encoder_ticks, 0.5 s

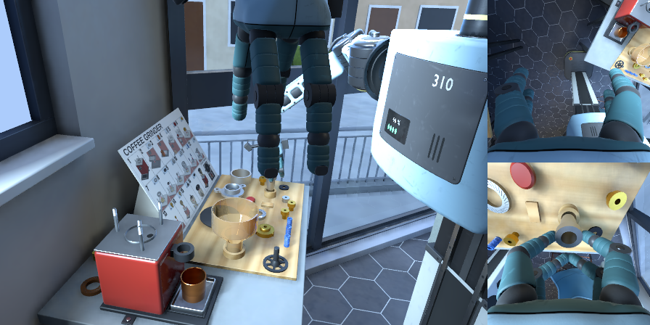R joints 84 113 -124 97 -93 62 -90, 156 -579 83, -20 6 -98, -28 -96 0, 31, tips 19 -23 130, 19 24 131, -19 6 126, -19 -6 126. L joints 142 42 -109 106 -50 97 -30, 382 151 506, 0 0 -100, 0 -100 0, 112, tips 19 66 131, 19 -66 131, -19 -66 131, -19 66 131. Torso joints 784. Base. Camera 460 435 605, -17 -89 -42, -98 17 3
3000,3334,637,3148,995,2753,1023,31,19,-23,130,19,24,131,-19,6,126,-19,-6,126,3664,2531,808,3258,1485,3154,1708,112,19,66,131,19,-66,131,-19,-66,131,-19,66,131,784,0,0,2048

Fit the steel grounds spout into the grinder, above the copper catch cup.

3028,3344,626,3148,985,2771,1021,16,19,-8,126,19,-2,121,-19,1,124,-19,-1,123,3661,2533,806,3264,1481,3149,1709,112,19,66,131,19,-66,131,-19,-66,131,-19,66,131,788,0,0,2048
